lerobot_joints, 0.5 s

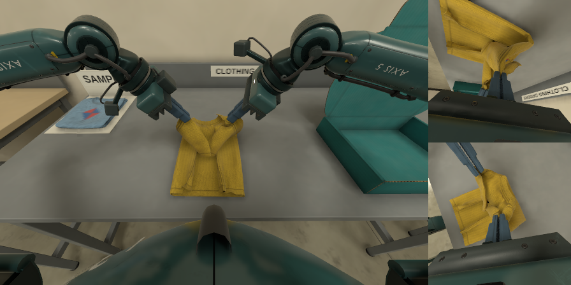R joints 100 44 -82 116 -83 67 -5, 434 -50 153, 25 50 -83, 96 -22 15, 3. L joints 107 50 -90 118 -77 62 -9, 434 78 154, 25 -51 -82, 96 25 14, 3. Torso joints 290. Base. Head 0 45. Camera 111 0 380, 71 0 -71, 0 -100 0
{"right_j1.pos": 100.2, "right_j2.pos": 44.2, "right_j3.pos": -82.1, "right_j4.pos": 116.4, "right_j5.pos": -82.9, "right_j6.pos": 66.8, "right_j7.pos": -4.7, "right_grip.pos": 3, "left_j1.pos": 107.4, "left_j2.pos": 50.0, "left_j3.pos": -90.4, "left_j4.pos": 117.9, "left_j5.pos": -77.5, "left_j6.pos": 61.7, "left_j7.pos": -8.5, "left_grip.pos": 3, "t1.pos": 290.0, "forward.pos": 0.0, "left.pos": 0.0, "turn_left.pos": 0.0, "pan.pos": 0.0, "tilt.pos": 45.1}

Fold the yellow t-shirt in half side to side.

{"right_j1.pos": 98.6, "right_j2.pos": 48.4, "right_j3.pos": -85.2, "right_j4.pos": 128.8, "right_j5.pos": -87.5, "right_j6.pos": 64.0, "right_j7.pos": -2.9, "right_grip.pos": 0, "left_j1.pos": 105.5, "left_j2.pos": 54.7, "left_j3.pos": -92.8, "left_j4.pos": 130.0, "left_j5.pos": -82.8, "left_j6.pos": 59.6, "left_j7.pos": -7.9, "left_grip.pos": 0, "t1.pos": 290.0, "forward.pos": -0.1, "left.pos": -0.1, "turn_left.pos": 0.0, "pan.pos": -0.1, "tilt.pos": 45.1}
